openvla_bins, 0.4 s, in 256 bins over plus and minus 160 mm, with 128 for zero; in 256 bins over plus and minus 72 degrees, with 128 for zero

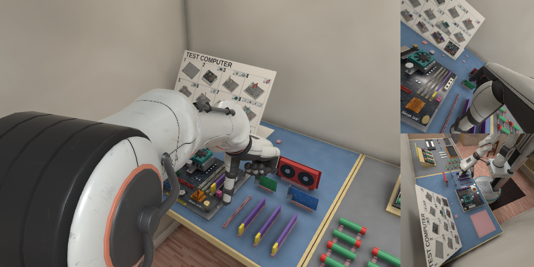R 120 130 816, 4 82 57, 62 -46 63, 98, tips 21 -15 175, 21 147 177, 9 62 105, -14 57 94, -30 56 85. Base. Camera 667, -4 -83 -56

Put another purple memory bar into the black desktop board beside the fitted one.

154 163 100 128 128 128 184 128 128 128 128 128 128 128 128 128 128 128 128 128 128 128 128 128 128
